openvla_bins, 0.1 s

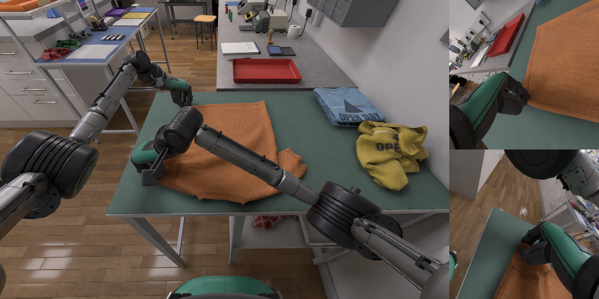R -182 72 484, -3 65 76, -96 -24 17, 0, tips 17 44 121, 21 59 125, 4 56 125, -12 53 122, -28 54 109. L -150 -158 682, 3 64 77, -76 51 -40, 0, tips 14 -50 120, 21 -54 125, 4 -53 123, -12 -50 122, -27 -52 109. Base. Head 0 44. Camera 1328, 0 -65 -76

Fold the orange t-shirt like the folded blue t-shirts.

127 127 126 128 128 128 1 128 128 128 128 128 128 128 128 128 128 128 128 128 127 128 129 126 126 128 128 128 0 128 128 128 128 128 128 128 128 128 128 128 128 128 128 128 128 128 128 128 128
